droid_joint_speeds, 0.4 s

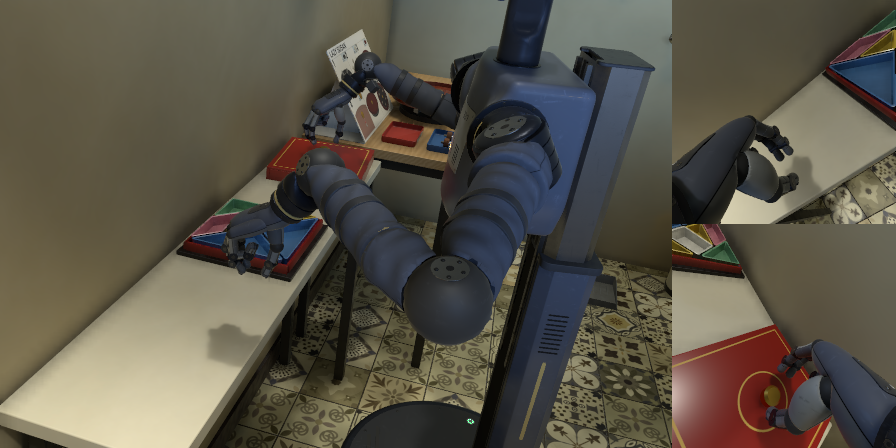R joints -22 54 41 105 79 -78 -30, 396 -517 93, 1 1 -100, 93 36 1, 48, tips 15 15 124, 24 78 125, 7 79 125, -10 40 66, -21 39 60. L joints 59 70 -65 135 52 -69 52, 446 225 128, 0 0 -100, -97 25 0, 23, tips 15 -28 125, 24 -66 125, 6 -66 125, -9 -40 66, -21 -39 60. Torso joints 664. Base. Camera 297 1106 679, 2 -89 -46, -99 -7 9

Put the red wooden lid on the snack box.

[0.00, -0.02, -0.02, -0.02, -0.02, 0.02, -0.01, 0.51, 0.000, 0.003, 0.000, 0.000, -0.003, 0.001, 0.000, -0.004, 0.000, 0.000, 0.000, 0.000, 0.000, 0.000, 0.000, 0.00, 0.00, 0.00, 0.00, 0.00, -0.01, 0.00, 0.76, 0.000, 0.000, 0.000, 0.000, 0.000, 0.000, 0.000, 0.000, 0.000, 0.000, 0.000, 0.000, 0.000, 0.000, 0.000, 0.000, 0.000, 0.000, 0.000]
